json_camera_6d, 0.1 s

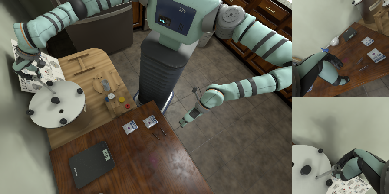R -474 -85 558, -8 45 89, -94 25 -21, 15, tips 15 23 104, 16 52 106, 4 49 105. L 197 120 678, -7 43 90, 70 -62 35, 32, tips 13 -17 104, 17 -61 105, 3 -62 105. Base. Camera 868, 7 -44 -90
{"right": {"position": [-0.474, -0.085, 0.558], "rotation": [0.321, 0.858, -0.401, -0.944, 0.254, -0.212], "gripper": 0.015, "thumb": [0.015, 0.023, 0.104], "index": [0.016, 0.052, 0.106], "middle": [0.004, 0.049, 0.105]}, "left": {"position": [0.197, 0.120, 0.678], "rotation": [-0.706, -0.659, 0.261, 0.705, -0.615, 0.354], "gripper": 0.032, "thumb": [0.013, -0.017, 0.104], "index": [0.017, -0.061, 0.105], "middle": [0.003, -0.062, 0.105]}, "base": [0.000, 0.000, 0.000]}

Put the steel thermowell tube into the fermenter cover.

{"right": {"position": [-0.476, -0.078, 0.573], "rotation": [0.321, 0.858, -0.401, -0.944, 0.254, -0.212], "gripper": 0.001, "thumb": [0.015, 0.040, 0.099], "index": [0.016, 0.038, 0.101], "middle": [0.004, 0.047, 0.104]}, "left": {"position": [0.196, 0.120, 0.678], "rotation": [-0.706, -0.659, 0.261, 0.705, -0.615, 0.354], "gripper": 0.033, "thumb": [0.013, -0.016, 0.104], "index": [0.017, -0.061, 0.105], "middle": [0.003, -0.062, 0.105]}, "base": [0.000, 0.000, -0.001]}
